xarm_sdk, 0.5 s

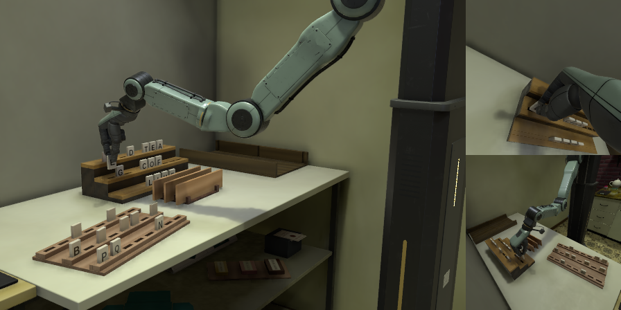R 798 161 144, 5 -1 -100, 99 -16 5, 0, tips 19 45 149, 22 67 151, 8 53 78, -14 51 69. Base. Camera -456 1198 477, 59 -78 -20, -80 -60 1
arm.set_servo_cartesian([798.0, 160.9, 144.3, 176.9, 0.3, 80.6])
arm.set_gripper_position(0)
arm.move_thumb(18.9, 45.1, 149.3)
arm.move_index(21.6, 67.2, 151.2)
arm.move_middle(8.4, 53.1, 78.5)
arm.move_ring(-14.0, 51.3, 69.3)
base.move(0.0, 0.0, 0.0)

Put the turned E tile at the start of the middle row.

arm.set_servo_cartesian([812.4, 154.0, 127.1, 176.7, 0.0, 88.7])
arm.move_thumb(20.2, 53.7, 146.9)
arm.move_index(23.0, 58.6, 148.7)
arm.move_middle(8.4, 53.1, 78.3)
arm.move_ring(-14.1, 51.4, 69.3)
